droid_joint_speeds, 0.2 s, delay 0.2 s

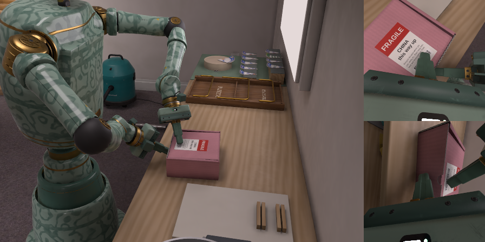R joints 71 32 -118 119 5 -73 -152, 417 -31 43, 68 44 -59, 50 31 81, 0. L joints 95 22 -122 107 42 -33 -113, 467 -27 88, 32 -58 -75, -89 -45 -3, 0. Torso joints 294. Base. Camera 672 -1102 726, -16 88 -46, 98 18 0

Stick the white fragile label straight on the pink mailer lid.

[0.03, 0.30, -0.08, 0.37, -0.08, -0.11, -0.01, 1.00, 0.34, 0.38, 0.00, 0.45, 0.30, -0.09, -0.12, 1.00, 0.004, 0.000, 0.000, 0.00]
